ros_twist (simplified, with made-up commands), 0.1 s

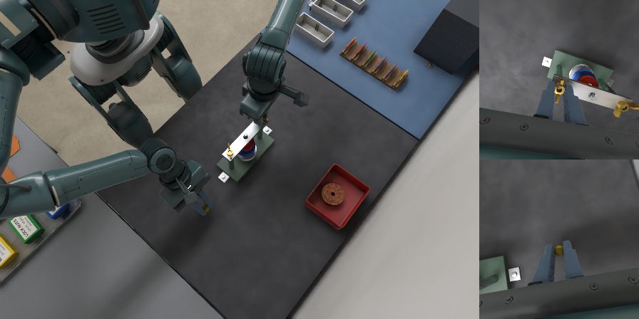R 479 -197 40, 49 0 -87, -1 -100 -1, 15. L 455 48 133, 0 0 -100, 9 -100 0, 15. Base. Camera 677 -271 864, -24 26 -94, 76 65 -2

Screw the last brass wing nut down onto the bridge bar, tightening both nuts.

right_twist: {linear: {x: -0.064, y: -0.021, z: 0.122}, angular: {x: 0.00, y: 0.00, z: 0.00}}
right_gripper: {position: 0.008}
left_twist: {linear: {x: 0.000, y: 0.000, z: 0.000}, angular: {x: 0.01, y: 0.00, z: -1.06}}
left_gripper: {position: 0.008}
cmd_vel: {linear: {x: 0.000, y: 0.000}, angular: {z: 0.00}}
